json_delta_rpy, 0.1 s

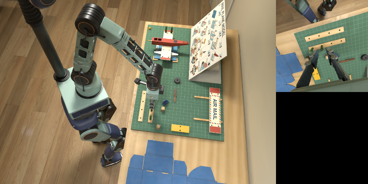R 295 -222 975, 0 0 -100, 56 83 0, 32. Base. Camera -35 -756 2176, 21 45 -87, 90 -44 -1

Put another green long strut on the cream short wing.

{"arm": {"position": {"x": -0.3, "y": 0.0, "z": -9.0}}}
